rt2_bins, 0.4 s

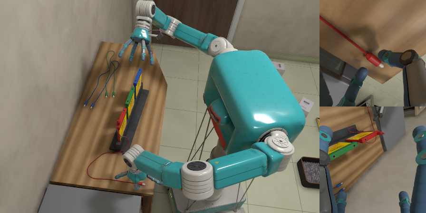R 437 -256 350, 30 70 -65, 92 -4 39, 126, tips 0 -73 123, 72 0 123, 0 72 123, -72 0 123. L 493 148 27, -8 2 -100, -35 -94 1, 25, tips 0 19 123, 96 0 109, 0 -19 123, -93 0 111. Base. Camera 588 669 1196, -18 -60 -78, -98 21 6

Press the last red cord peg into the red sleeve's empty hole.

0 128 128 128 128 128 128 0 128 128 128 128 128 128 128 128 128 128 128 128 129 128 115 128 132 128 208 128 126 128 128 128 128 128 130 128 128 128 128 128 128 128
